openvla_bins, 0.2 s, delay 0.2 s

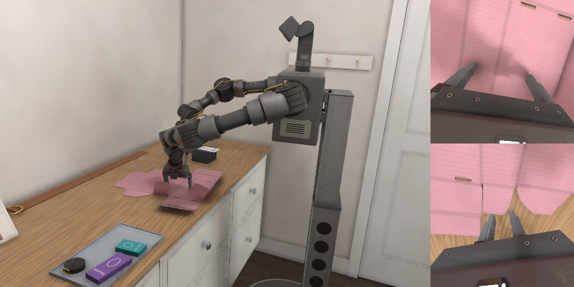R -181 109 1901, -10 94 33, -99 -7 -12, 30. L -177 203 1705, 5 81 58, 96 12 -25, 110. Base. Camera 708, 4 -96 -28

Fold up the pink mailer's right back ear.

126 140 138 132 123 126 70 127 134 130 128 128 128 253 128 128 128
